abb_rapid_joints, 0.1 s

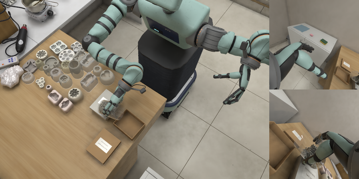R joints 96 26 -66 100 53 -122 121, 632 43 93, 48 -11 -87, 88 3 48, 67, tips 13 -2 104, 18 78 105, 3 78 105. L joints -32 81 104 130 130 -100 138, 396 388 329, 56 -58 -59, -59 -78 22, 81, tips 13 10 103, 18 -89 104, 3 -89 105. Torso joints 79. Camera 876 373 1031, -37 -29 -88, -61 80 -1
T_ROB_R: MoveAbsJ [96.0,26.0,-66.2,99.9,52.9,-121.8,120.9], vmax, fine, tool0;
T_ROB_R: g_MoveTo 67.4;
T_ROB_R: Set_thumb [12.5,-2.4,104.3];
T_ROB_R: Set_index [17.6,77.6,105.2];
T_ROB_R: Set_middle [3.3,77.7,105.2];
T_ROB_L: MoveAbsJ [-31.9,80.6,104.2,130.3,129.8,-99.9,138.0], vmax, fine, tool0;
T_ROB_L: g_MoveTo 80.6;
T_ROB_L: Set_thumb [12.7,10.3,103.3];
T_ROB_L: Set_index [17.8,-89.0,104.3];
T_ROB_L: Set_middle [3.4,-89.5,105.3];
Set_torso [79.3];

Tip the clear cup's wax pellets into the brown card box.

T_ROB_R: MoveAbsJ [97.0,23.0,-68.7,96.9,52.6,-125.8,118.6], vmax, fine, tool0;
T_ROB_R: g_MoveTo 52.6;
T_ROB_R: Set_thumb [13.5,26.6,103.3];
T_ROB_R: Set_index [16.9,61.0,105.6];
T_ROB_R: Set_middle [3.3,68.7,104.2];
T_ROB_L: MoveAbsJ [-31.9,80.6,104.3,130.3,129.9,-99.9,138.0], vmax, fine, tool0;
